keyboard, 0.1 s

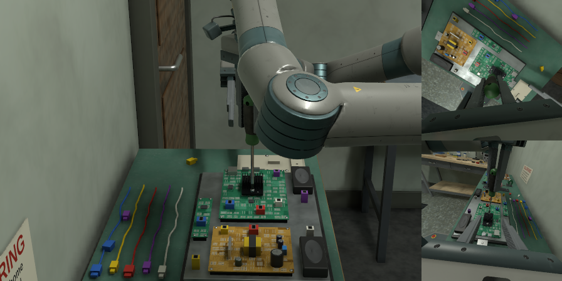R 69 484 1268, -6 47 -88, -100 0 6, 60. L 70 439 1127, 1 100 0, -62 0 78, 33. Base. Camera 629, -1 39 92, 100 2 0

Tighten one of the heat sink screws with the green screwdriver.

L> e11 x10
